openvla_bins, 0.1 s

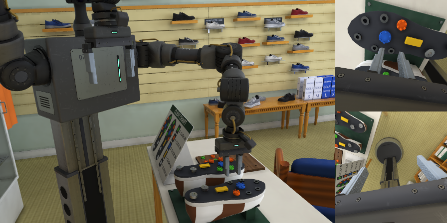R -142 -94 659, 5 96 28, -65 24 -72, 110. L 223 206 874, 6 96 28, -98 10 -15, 31. Base. Camera 1442, -5 -96 -28

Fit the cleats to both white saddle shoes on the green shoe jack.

128 128 128 128 128 128 255 129 121 150 128 128 128 71 128 128 128
